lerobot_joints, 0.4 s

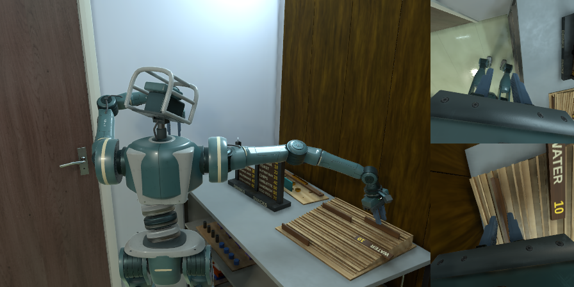R joints 97 75 110 39 75 57 37, 20 -881 108, -1 -33 -94, -48 83 -29, 21. L joints 122 11 -94 83 -59 96 -107, 416 -11 369, 0 0 -100, 0 -100 0, 36. Torso joints 399. Base. Camera -1359 -180 918, 95 -2 -32, -2 -100 -1
{"right_j1.pos": 97.2, "right_j2.pos": 75.2, "right_j3.pos": 109.6, "right_j4.pos": 39.3, "right_j5.pos": 75.2, "right_j6.pos": 56.9, "right_j7.pos": 37.2, "right_grip.pos": 19, "left_j1.pos": 121.8, "left_j2.pos": 11.0, "left_j3.pos": -93.7, "left_j4.pos": 83.4, "left_j5.pos": -59.1, "left_j6.pos": 96.0, "left_j7.pos": -107.1, "left_grip.pos": 33, "t1.pos": 398.7, "forward.pos": 0.0, "left.pos": 0.0, "turn_left.pos": 0.0}

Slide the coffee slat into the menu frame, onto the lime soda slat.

{"right_j1.pos": 94.7, "right_j2.pos": 76.6, "right_j3.pos": 115.2, "right_j4.pos": 36.9, "right_j5.pos": 72.1, "right_j6.pos": 55.0, "right_j7.pos": 38.9, "right_grip.pos": 19, "left_j1.pos": 121.8, "left_j2.pos": 10.9, "left_j3.pos": -93.7, "left_j4.pos": 83.3, "left_j5.pos": -59.1, "left_j6.pos": 96.0, "left_j7.pos": -107.1, "left_grip.pos": 33, "t1.pos": 398.7, "forward.pos": -0.2, "left.pos": -0.1, "turn_left.pos": 0.0}
